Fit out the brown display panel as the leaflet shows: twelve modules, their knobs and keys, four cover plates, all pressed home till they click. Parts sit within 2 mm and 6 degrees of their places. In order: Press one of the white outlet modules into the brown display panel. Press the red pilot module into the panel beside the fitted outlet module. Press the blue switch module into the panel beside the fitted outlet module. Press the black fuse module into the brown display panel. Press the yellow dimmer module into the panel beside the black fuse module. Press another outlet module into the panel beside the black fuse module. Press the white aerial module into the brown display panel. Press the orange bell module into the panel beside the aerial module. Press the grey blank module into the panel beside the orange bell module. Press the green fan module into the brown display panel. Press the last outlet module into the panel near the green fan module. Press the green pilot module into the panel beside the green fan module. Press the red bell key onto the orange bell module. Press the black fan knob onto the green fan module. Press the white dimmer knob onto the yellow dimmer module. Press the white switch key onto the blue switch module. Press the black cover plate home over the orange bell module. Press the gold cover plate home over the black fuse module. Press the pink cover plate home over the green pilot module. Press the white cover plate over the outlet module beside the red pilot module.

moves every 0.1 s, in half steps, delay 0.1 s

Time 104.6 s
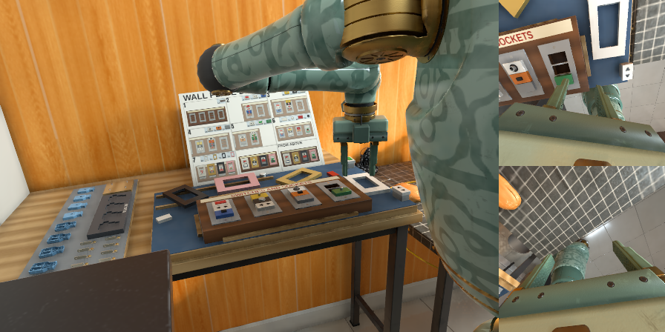C520 R670576457500600500599500488110e717515402 L554577438500600500597500475048e483512423

L551506505500562500500
L552508506500562500500
L552510506501564498500
L550512506501562498500
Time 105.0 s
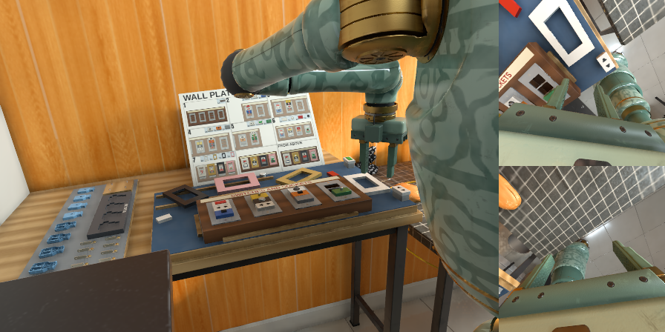C520 R670576457500600500599500488110e717515402 L566579439499600500575501434048e493516431

L550516506500562500500
L551518505500562500500
L542520504501550498500
L528520503501536498500
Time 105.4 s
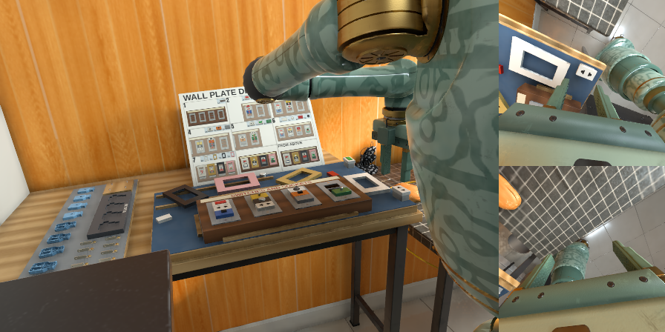C520 R670576457500600500599500488110e717515402 L576582440499600500537500407048e504520436

L516518500501520498500
L505514499
L501510498
L498506499
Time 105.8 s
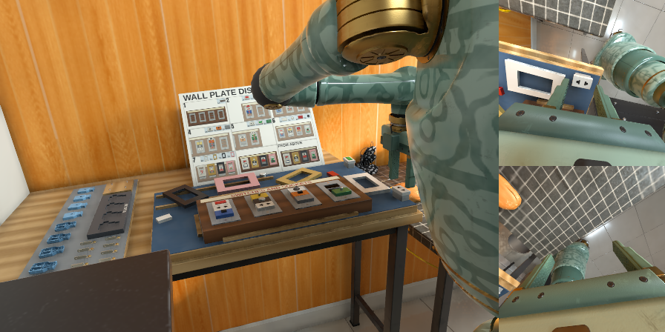C520 R670576457500600500599500488110e717515402 L579586441500600500526500403048e508524436

hold
hold
L500500500
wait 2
L501510498501502503500
L501520498
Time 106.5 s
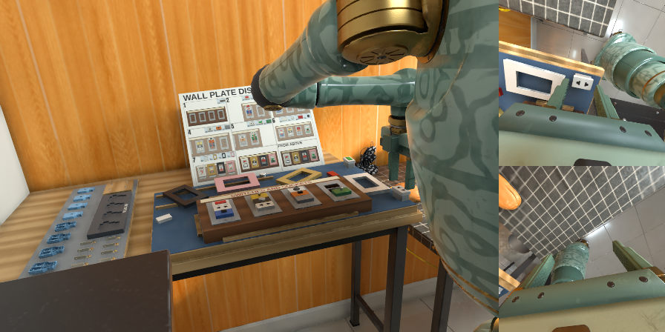C520 R670576457500600500599500488110e717515402 L579587441500600500526500403048e508524436

L501520498
L500514500
L500508500
hold
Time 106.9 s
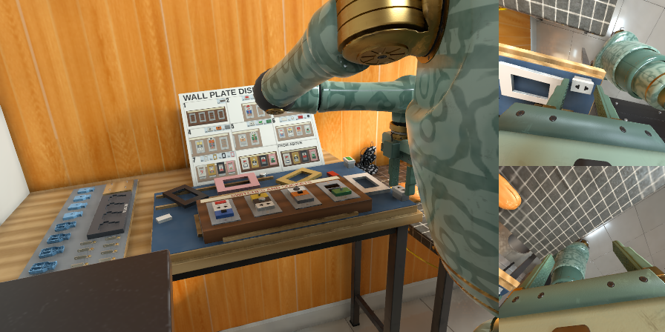C520 R670576457500600500599500488110e717515402 L579591441499600500525501403048e509527435

hold
hold
L498500499500500500479
hold
hold
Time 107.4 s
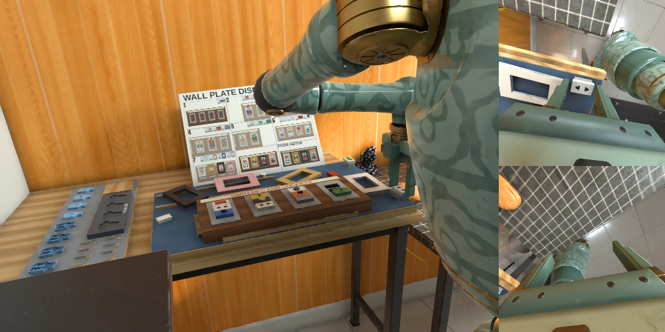C520 R670576457500600500599500488110e717515402 L579591441499600501525501403042e509527435

L501498498
hold
hold
L493494500500492500500
L482482503501480498500
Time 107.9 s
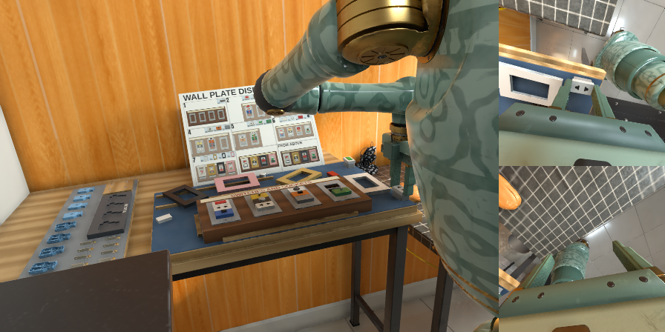C520 R670576457500600500599500488110e717515402 L579591441499600500525501403038e509527435

L471474506501468498500
L459472506498454499500
L452474506498444499500
L448476509500440500500
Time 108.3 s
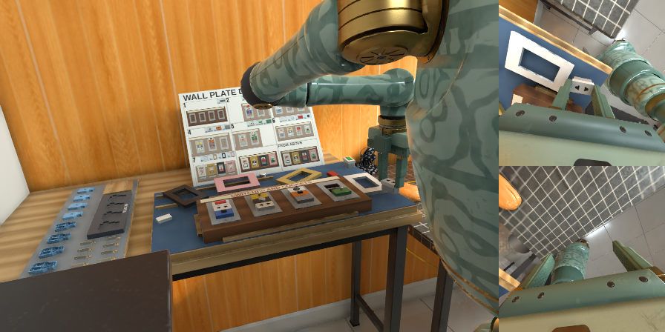C520 R670576457500600500599500488110e717515402 L572586442500600501552500414038e503523434

L445478509500440500500
L445480509500440500500
L448482509499442502500
L448482509499442502500
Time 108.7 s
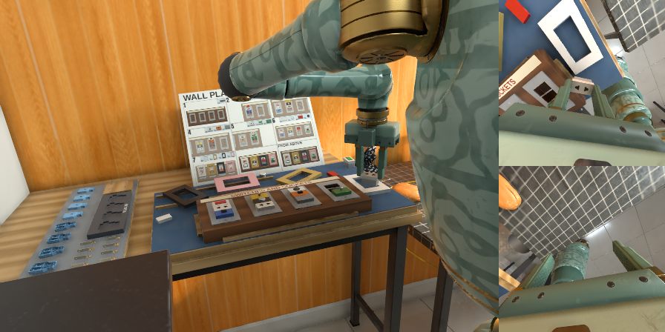C520 R670576457500600500599500488110e717515402 L561581444500600501584500446038e492517429

L447482510500440500500
L447486508500440500500
L448488509500442500500
L450490510500444500500
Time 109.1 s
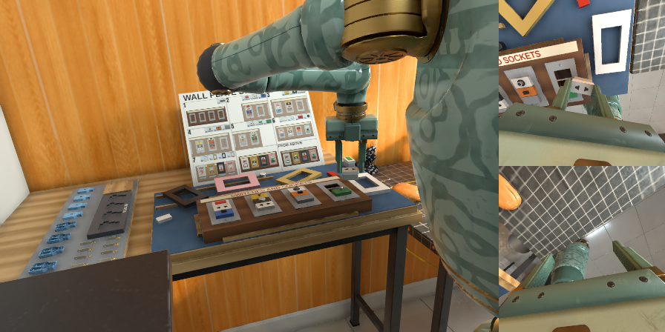C520 R670576457500600500599500488110e717515402 L549578446500600501599500488038e483512423

L455496508500450500500
L466504506500462500500
L480510502499476502500
L491514499
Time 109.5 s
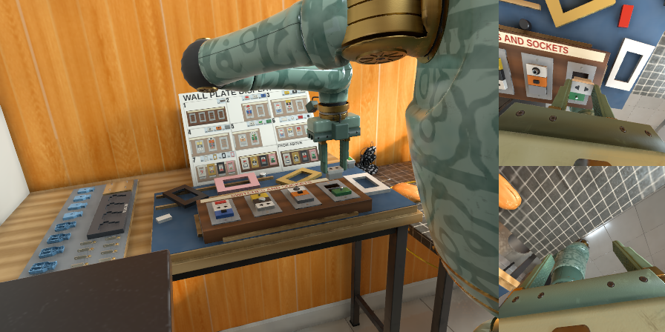C520 R670576457500600500599500488110e717515402 L541578448500600501598500521038e477509417

L498516499
L500512500
L500508500
L501504498501500498500
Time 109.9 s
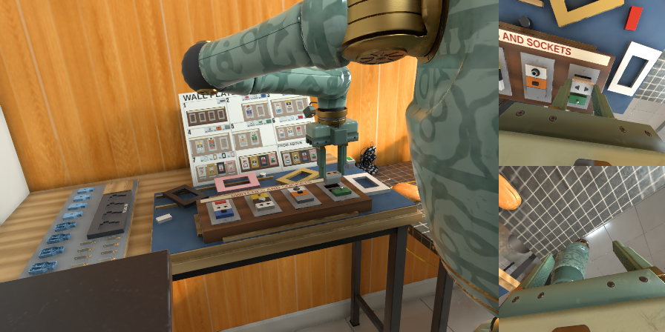C520 R670576457500600500599500488110e717515402 L540581448499600500597501523038e477511417

L501502498
hold
hold
L500502500
L501506498500502500500
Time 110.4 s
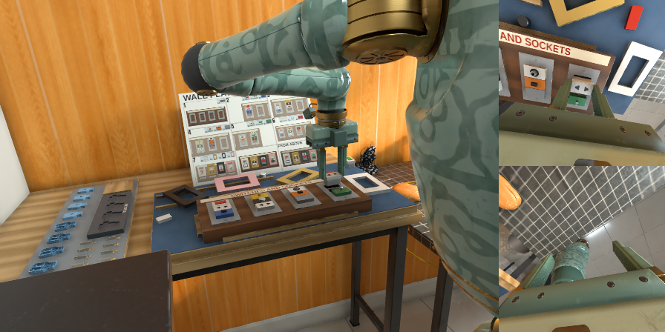C520 R670576457500600500599500488110e717515402 L540581448500600501597500523038e477511416

L501510498
L500512500
L500512500
L501512498
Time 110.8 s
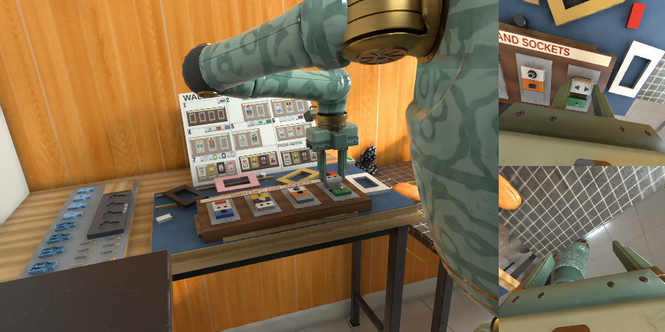C520 R670576457500600500599500488110e717515402 L540583448500600500597500522038e477512416

L499514497
hold
hold
hold
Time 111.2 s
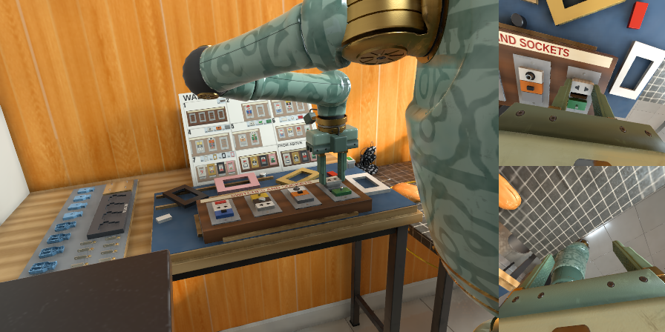C520 R670576457500600500599500488110e717515402 L540585448500600501597500523038e477513416

L501510498
L501520498
L501524498
L499528497
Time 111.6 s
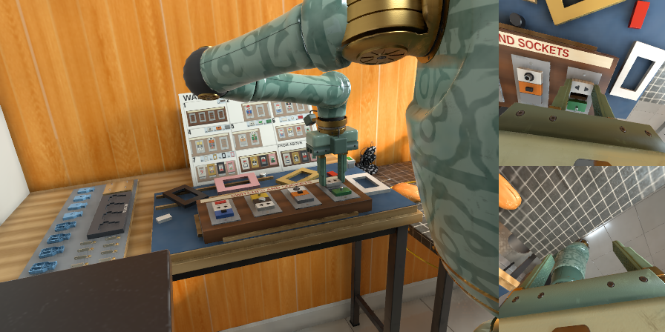C520 R670576457500600500599500488110e717515402 L540586448500600501597500523038e478513416

L499526497
hold
L499512497
L499504497
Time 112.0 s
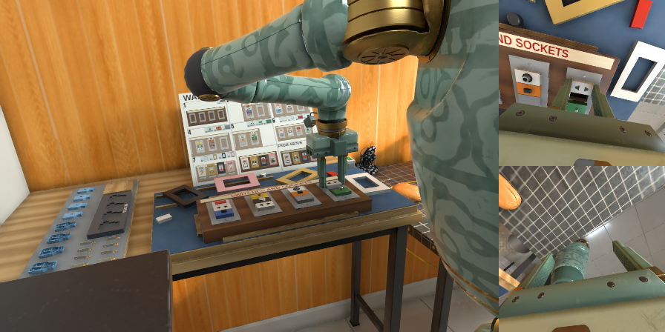C520 R670576457500600500599500488110e717515402 L540587448500600501597500523038e478514416

L499502497
hold
hold
hold
L501502498500500500510
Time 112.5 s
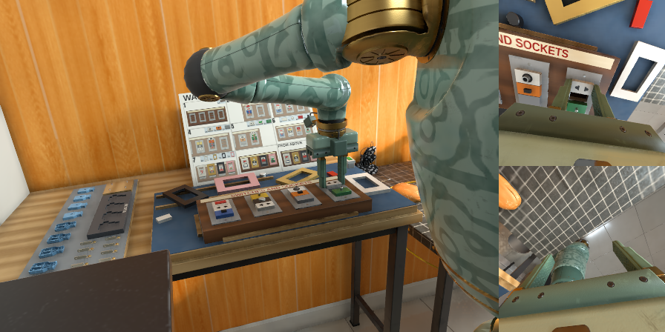C520 R670576457500600500599500488110e717515402 L540587448500600501597500523038e478514416

hold
hold
hold
L498498499
hold
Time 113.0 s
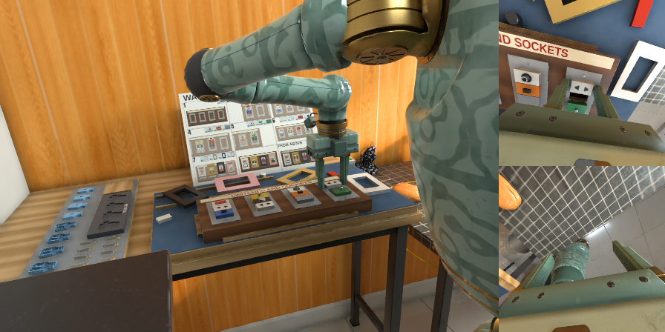C520 R670576457500600500599500488110e717515402 L540587448500600501597500523048e478514416

L500492500
L502474501
L504456505500506500500
L512460526500526500500
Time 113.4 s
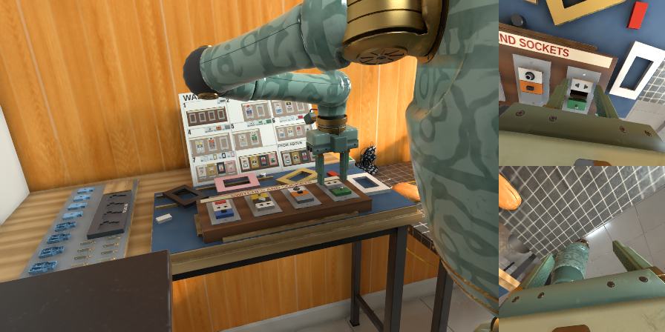C520 R670576457500600500599500488110e717515402 L540584448500600501598500522048e478513416

L524476549499546502500
L530490562499556502500
L531496565500558500500
L529498564501560498500
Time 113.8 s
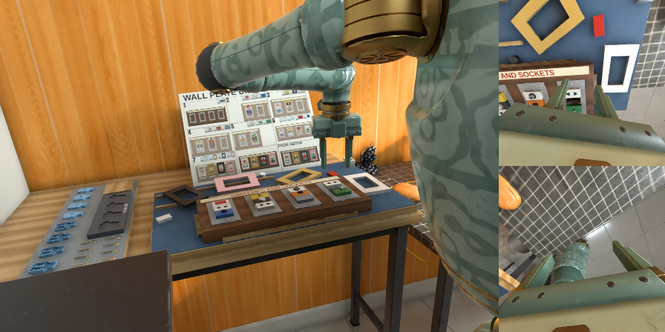C520 R670576457500600500599500488110e717515402 L546579459500600500599500488048e483512423

L530500562500560500500
L530502562502558501500
L530502562502558501500
L530504562502560501500
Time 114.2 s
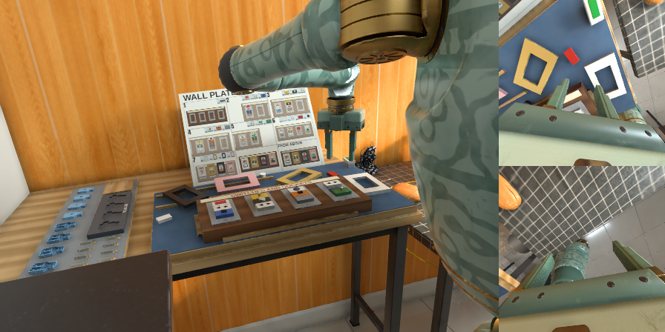C520 R670576457500600500599500488110e717515402 L552579473500600500584500446048e492514431

L530506562501560498500
L530508562501560498500
L529508564503558499500
L528510563502558501500
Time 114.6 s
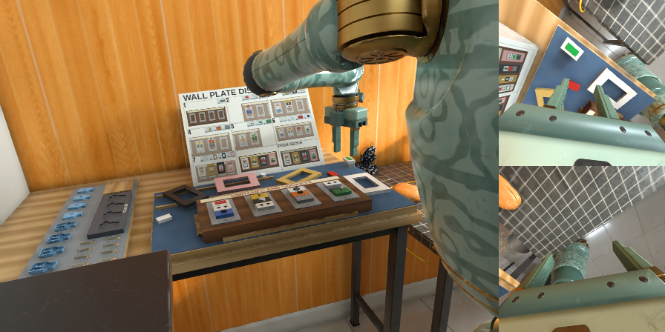C520 R670576457500600500599500488110e717515402 L559580486500600499553499415048e504517437

L526514558502554501500
L522516546503542499500
L515518530503530499500
L507518516502516501500
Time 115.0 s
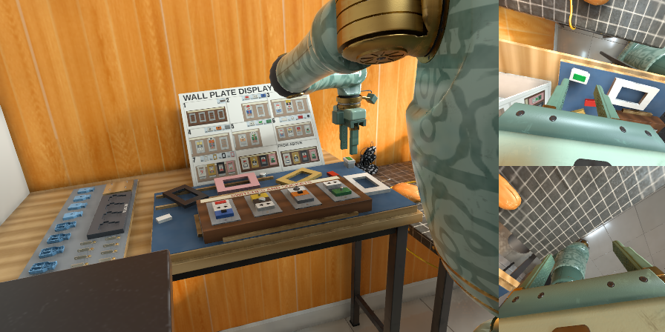C520 R670576457500600500599500488110e717515402 L564583498500600499519499402048e518520441

L501514505
L499508502
L498504499503500499500
hold
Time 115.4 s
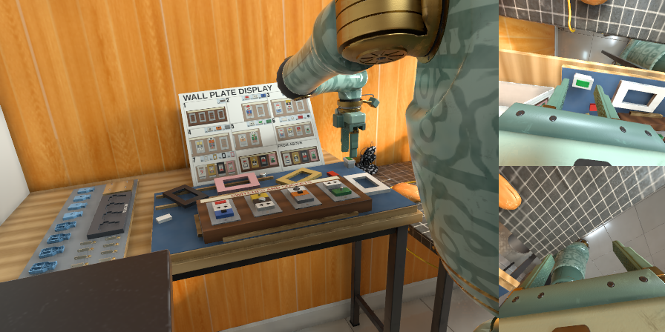C520 R670576457500600500599500488110e717515402 L565586499500600500515500401048e522521442

hold
hold
L501512498
L500522496
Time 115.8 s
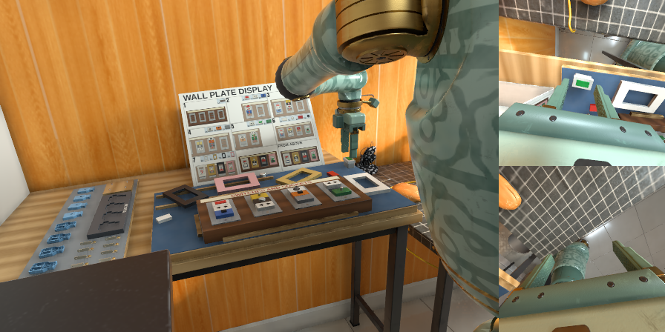C520 R670576457500600500599500488110e717515402 L565586499500600500515500401048e521522442

L500522496
L501516498
L500508500
hold
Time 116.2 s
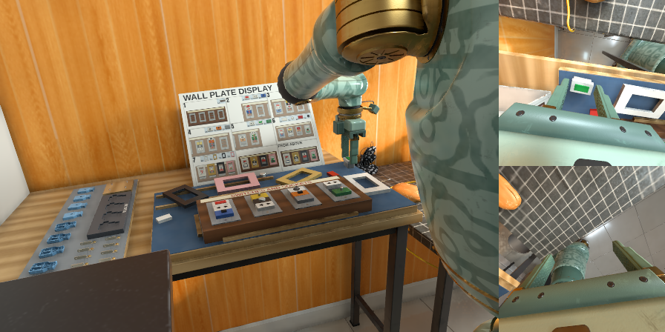C520 R670576457500600500599500488110e717515402 L565591498500600500515500401048e522524441

hold
L500500500500500500479
hold
L501498498
hold
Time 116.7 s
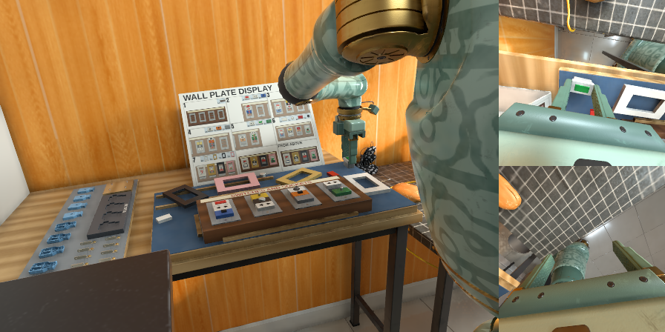C520 R670576457500600500599500488110e717515402 L565591499500600500515500401038e522524441

hold
hold
L498496496500498500500
L493488484500486500500
L486478466500472500500
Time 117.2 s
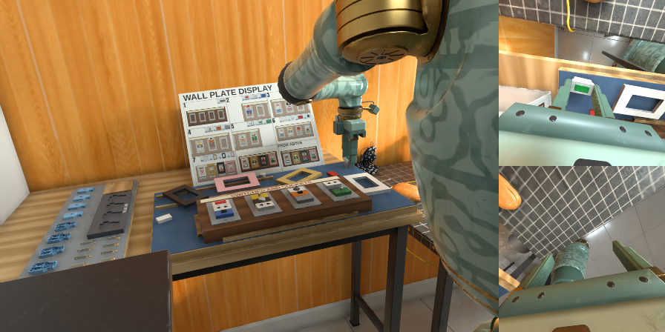C520 R670576457500600500599500488110e717515402 L565591498500600500515500401038e522524441

L476472446500456500500
L471472431500444500500
L469474423498438499500
L469476423498436499500
